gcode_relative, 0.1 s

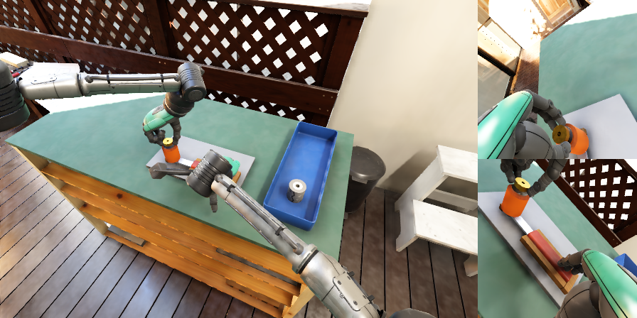R 494 166 47, 1 1 -100, 87 49 2, 96, tips 15 -12 123, 21 106 124, 4 106 126, -13 107 122, -28 104 102. L 518 358 99, 0 1 -100, 43 -90 -1, 23, tips 15 -27 125, 24 -64 126, 7 -66 125, -10 -40 66, -22 -39 59. Base. Camera 235 -81 541, 56 38 -74, 56 -83 -1

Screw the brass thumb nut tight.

T2 G91 G1 X0.0 Y0.0 Z0.0 A0.0 B0.0 C0.0 S6.1
T2 M100 (thumb) 0.5 -3.7 -1.2
T2 M100 (index) 0.0 2.1 -0.7
T2 M100 (middle) -0.5 1.1 -0.5
T2 M100 (ring) 0.0 0.0 -1.0
T2 M100 (little) 0.0 0.0 -1.0
